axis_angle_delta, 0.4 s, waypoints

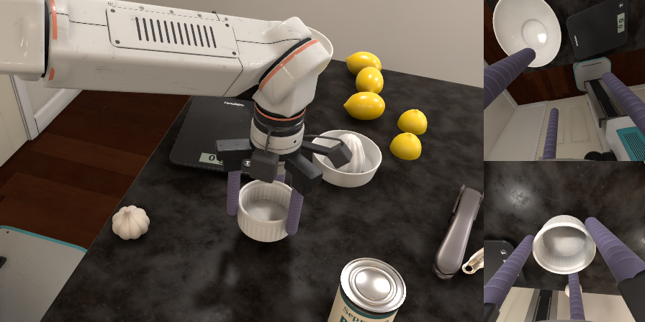R 743 -75 66, 0 1 -100, 82 -58 0, 88. L 580 280 298, 0 0 -100, 0 -100 0, 116. Camera 821 -586 602, -17 73 -66, 96 28 6

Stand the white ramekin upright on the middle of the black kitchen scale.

right position: -4.2 7.2 2.7; rotation: -0.89 0.10 0.44 0.1; gripper: 8.2
left position: -0.1 0.2 0.0; rotation: 0.12 -0.99 0.08 0.1
